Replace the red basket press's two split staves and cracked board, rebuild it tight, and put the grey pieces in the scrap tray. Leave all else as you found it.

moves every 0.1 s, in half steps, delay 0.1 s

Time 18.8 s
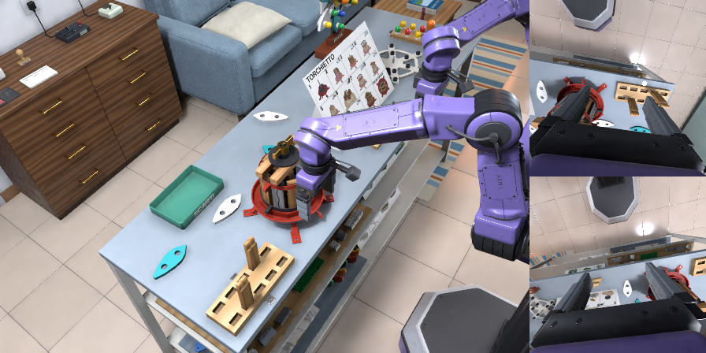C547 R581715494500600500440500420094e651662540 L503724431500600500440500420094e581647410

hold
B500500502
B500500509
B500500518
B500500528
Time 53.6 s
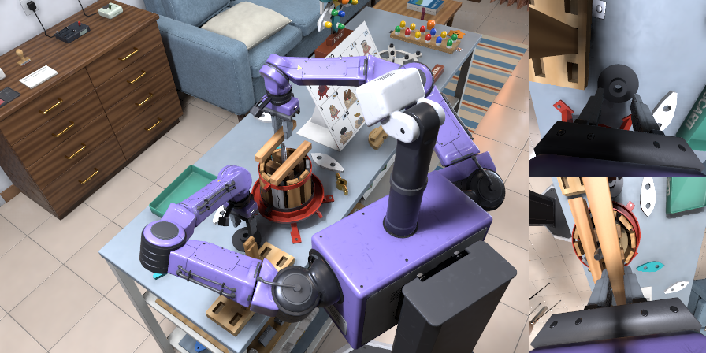C547 R484726504500600500417500555024e564674479 L450782462500600500419500559048e420700388

R569418544500484500500 L502376500
R598468562500482500500 L504374502
R615524571498484498500 L510372505e515448489
R619566572498486498500 L517370511e520448497
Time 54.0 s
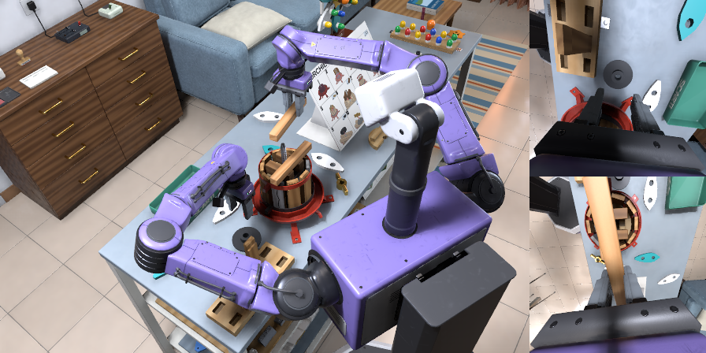C547 R495716511500600501412499548024e571670479 L450763462501600501419500559048e420693385

R615592571500488498500 L527372516e527446508
R611604569500488500500 L540376523e535440522
R608606565500488500500 L565390538e547440543
R608608565500490500500 L587408550e558444562
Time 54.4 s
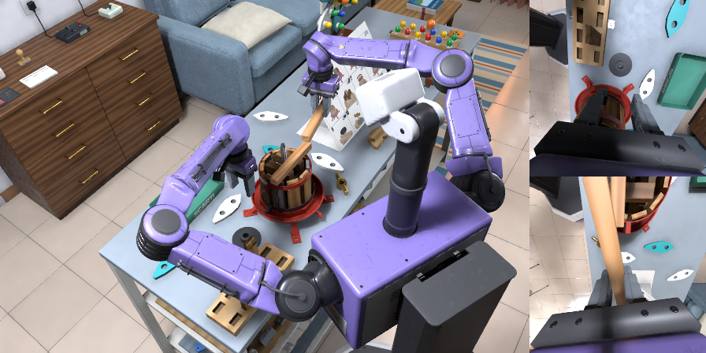C547 R517734525500600500408500540024e592676488 L456740466500600500419500559048e426681387

R604610563500490500500 L610440563e567454580
R598612560500490500500 L619468570e574466587
R588614554500490500500 L617498569e572484589
R577618547500490500500 L600516560
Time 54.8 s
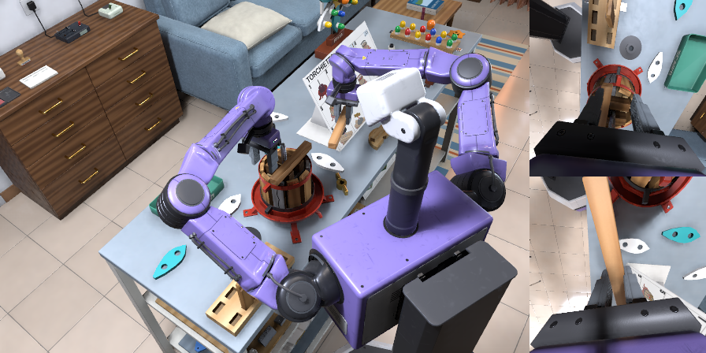C547 R534753535500600500406500535024e604684492 L475732477500600499419500559048e438675402

R565620540500490498500 L567518538
R556622532500490498500
R544622525500490500500
R533622520502490500500
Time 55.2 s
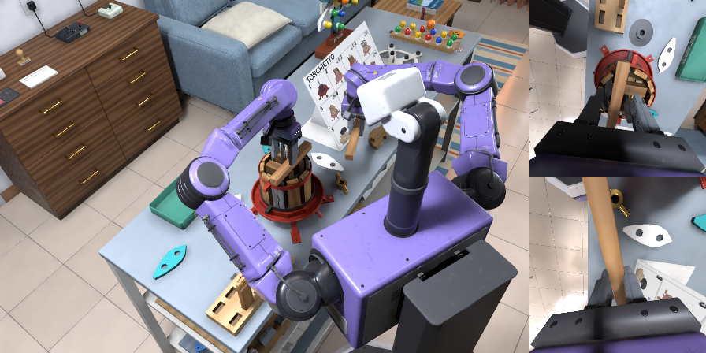C547 R544774542501600500404501529024e609693495 L484734482500600500419500559048e444675408

R523622515502490500500
R517618511500492500500
R510600505500494502500
R504576502
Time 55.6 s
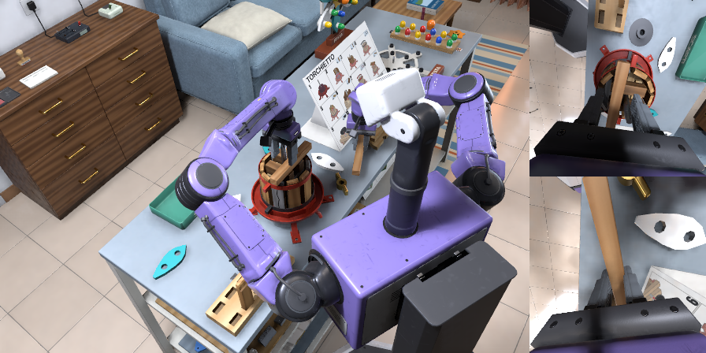C547 R548794544501600500403501524024e607703497 L484734482500600500419500559048e444675408

R500544500
hold
hold
L500500500
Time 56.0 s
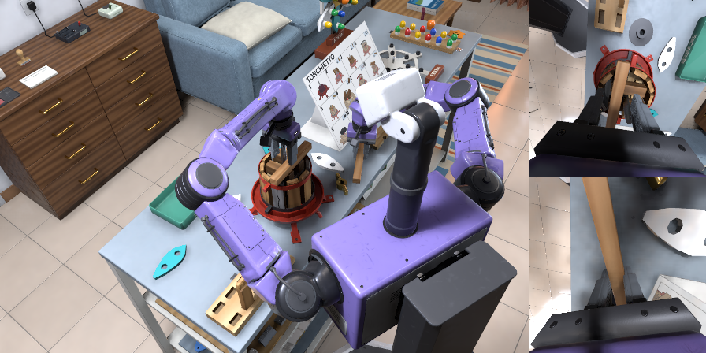C547 R548799544500600500403500523024e607706498 L483734482500600500419500559048e444675408

hold
L500500500500500500491
L500500500
hold
L500518500
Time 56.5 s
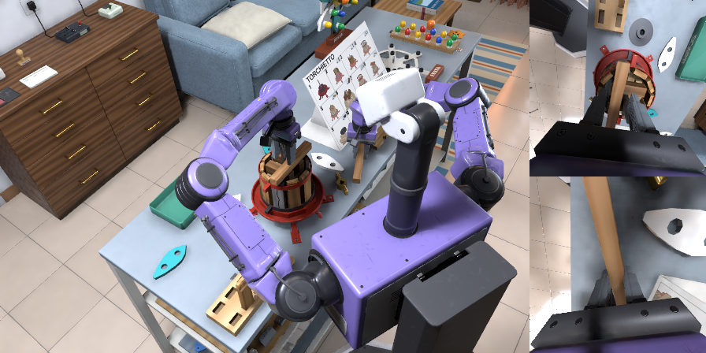C547 R548799544500600500403500524024e607706498 L483734482500600500419500559039e444675408

L500548500
L500568500
L498572500e487530513
L500552500e489526511
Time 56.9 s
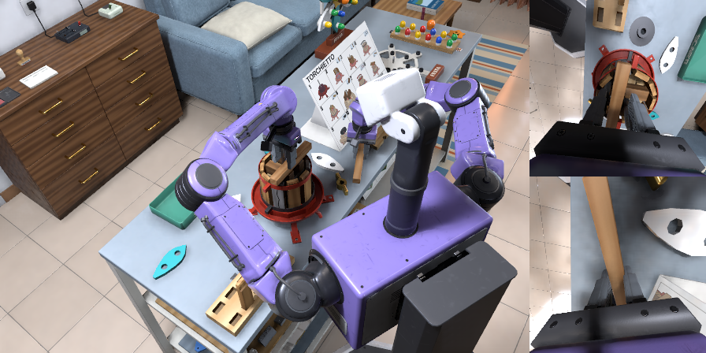C547 R548799544500600500403500524024e607706498 L483742482500600500419500559039e442678410

L500530500
hold
hold
hold
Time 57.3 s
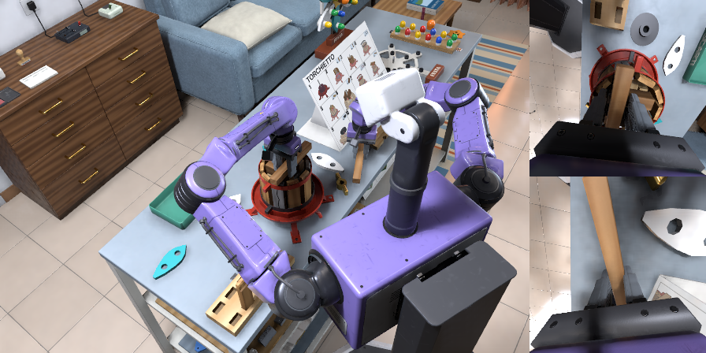C547 R547799544500600500403500524024e607706498 L483747482500600500419500559039e441680410

R500500498500500500515 L500500500500502500460
R500500498500500500514
hold
R500500500
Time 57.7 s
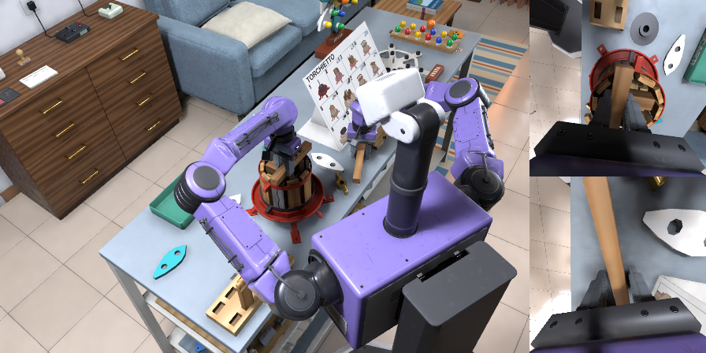C547 R548799544500600500403500523039e607706498 L483747482500600500420500560024e441680410

R500494500 L502492496
R500474500 L507464484
R496448498500504500500 L508438463
R479418489500522500500 L489432431
R459398479500542500500 L465448400e452474409
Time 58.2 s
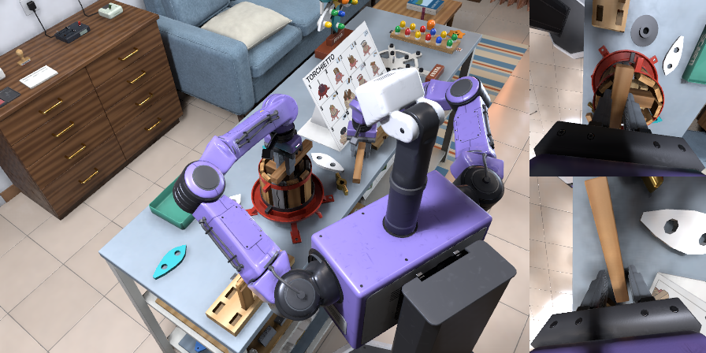C547 R547794544500600500403500525038e608702497 L484741479500600500420500560024e441676405

R438388470500562500500 L434478382e431496388
R424384465500574498500 L414504377e422520377
R417382463500582498500 L400528378e423538371
R415382461498586500500 L396542383e429556366
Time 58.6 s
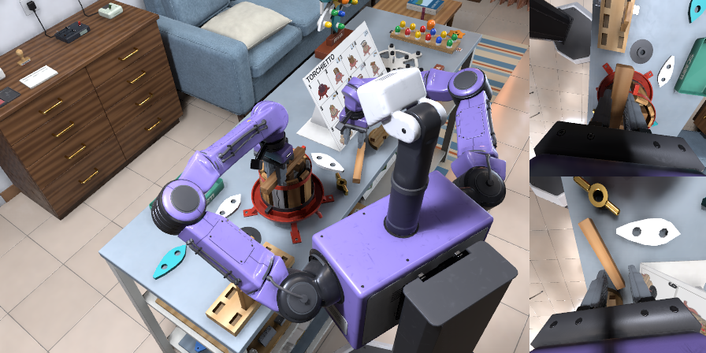C547 R539778540500600501415500552038e605695496 L476737463500600501420500560024e432675391

R415382461500588500500 L395550389e439570368
R413380460500590502500 L393558399e450584373
R413380460500590500500 L394568415
R411380460500590500500e430446471 L395578431
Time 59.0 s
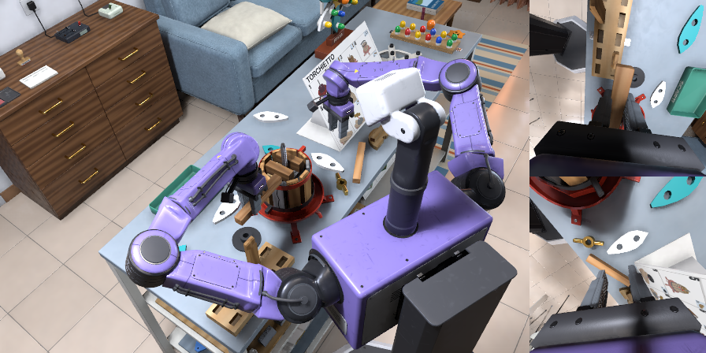C547 R523755532500600500457500590038e594684493 L456746442501600501420500560024e419690363

R411386458500590500500e424450467 L399588455
R409394454500590500500e419456463 L406596474
R406410448500590502500 L414602498
R402432440500586502500 L423602513
